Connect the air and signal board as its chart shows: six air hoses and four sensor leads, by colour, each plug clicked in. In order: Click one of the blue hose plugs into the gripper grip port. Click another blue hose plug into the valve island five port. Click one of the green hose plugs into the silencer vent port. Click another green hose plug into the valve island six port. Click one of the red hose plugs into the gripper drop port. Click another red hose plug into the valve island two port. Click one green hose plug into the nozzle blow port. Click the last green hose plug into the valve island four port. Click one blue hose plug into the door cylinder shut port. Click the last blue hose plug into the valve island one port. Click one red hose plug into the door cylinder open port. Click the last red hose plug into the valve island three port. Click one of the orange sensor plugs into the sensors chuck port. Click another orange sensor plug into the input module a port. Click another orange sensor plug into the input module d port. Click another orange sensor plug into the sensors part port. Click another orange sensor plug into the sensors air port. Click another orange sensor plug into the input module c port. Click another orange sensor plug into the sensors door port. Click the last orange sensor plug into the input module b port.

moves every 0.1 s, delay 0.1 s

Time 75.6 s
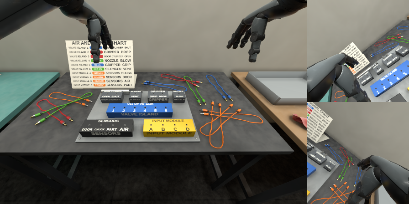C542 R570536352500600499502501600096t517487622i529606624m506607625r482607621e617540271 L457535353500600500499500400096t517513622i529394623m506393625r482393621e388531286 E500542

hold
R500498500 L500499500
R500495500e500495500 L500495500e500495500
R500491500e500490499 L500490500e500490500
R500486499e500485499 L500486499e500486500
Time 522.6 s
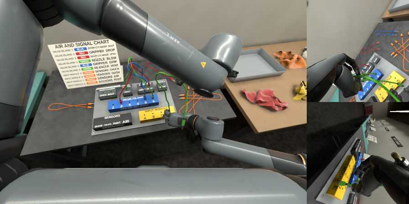C557 R524645321495573568400495497024t517526624i525567625m506567625r486568621e619581245 L520591337466594497509500400000t518463608i524447609m506455563r486457557e454513310 E500557

hold
hold
hold
hold
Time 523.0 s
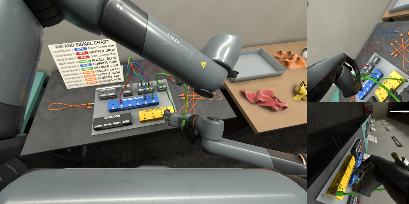C557 R524645321495573568400495497024t517526624i525567625m506567625r486568621e620581245 L521591337466594497509500400000t518463608i524447609m506455563r486457557e454513310 E500557

hold
hold
hold
hold
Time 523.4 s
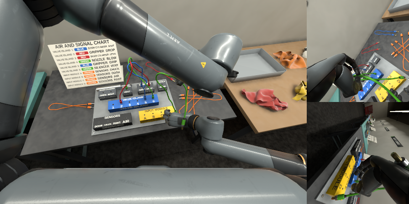C557 R524645322495573568400495498024t517526624i525567625m506567625r486568621e620581245 L521591337466594497509500400000t518463608i524447609m506455563r486457557e454513310 E500557

hold
hold
hold
hold
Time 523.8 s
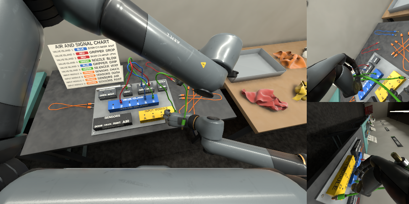C557 R524645321495573568400495498024t517526624i525567625m506567625r486568621e620581245 L521591337466594497509500400000t518463608i524447609m506455563r486457557e454513310 E500557

hold
hold
hold
R503511498
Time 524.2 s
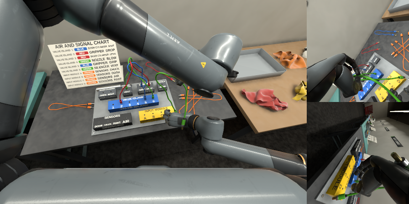C557 R524645321495573568400495498024t517526624i525567625m506567625r486568621e620581245 L521591337466594497509500400000t518463608i524447609m506455563r486457557e454513310 E500557

R507523496
R509527495
R509525496
R508522497500500498500
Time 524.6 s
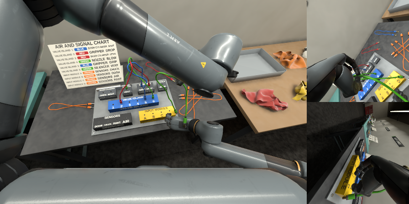C557 R527655320495573568400495498024t517526624i525567625m506567625r486568621e618584241 L521591337466594497509500400000t518463608i524447609m506455563r486457557e454513310 E500557

R506517500499500495500
R504508503499500492500
R503501506498500490500
R501496509498500490500
